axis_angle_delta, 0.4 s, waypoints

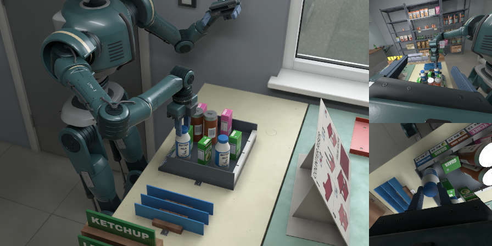R 389 -110 182, 0 0 -100, 26 97 0, 34. L 389 249 433, 6 -100 -7, -93 -3 -36, 110. Base. Camera 881 -1291 1152, -31 74 -59, 93 37 -1

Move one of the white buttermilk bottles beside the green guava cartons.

right position: -0.1 0.0 -2.3; rotation: -0.84 0.53 -0.16 0.5; gripper: 3.1
left position: 0.0 0.0 0.0
base: 0.0 0.0 0.0
